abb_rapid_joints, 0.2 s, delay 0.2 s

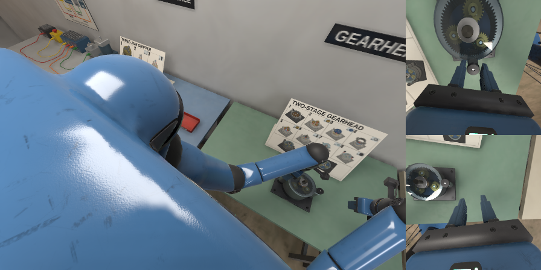R joints 0 18 108 0 -104 146, 586 -216 214, 36 0 -93, 53 -83 20, 34. L joints -23 27 77 0 -104 117, 552 13 113, 0 0 -100, -100 -7 0, 34. Torso joints 819. Base. Head 52 57. Camera 74 55 852, 34 43 -84, 79 -61 0
T_ROB_R: MoveAbsJ [0.0,17.7,107.7,0.0,-104.4,145.6], vmax, fine, tool0;
T_ROB_R: g_MoveTo 33.8;
T_ROB_L: MoveAbsJ [-23.3,26.8,77.1,-0.2,-103.9,117.4], vmax, fine, tool0;
T_ROB_L: g_MoveTo 33.8;
Set_torso [819.5];
Set_base [0.0,0.0,0.0];
Set_head [52.1,56.8];

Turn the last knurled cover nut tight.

T_ROB_L: MoveAbsJ [-23.3,26.8,77.2,-0.1,-104.1,141.0], vmax, fine, tool0;
T_ROB_L: g_MoveTo 17.8;
Set_base [0.1,-0.1,0.0];
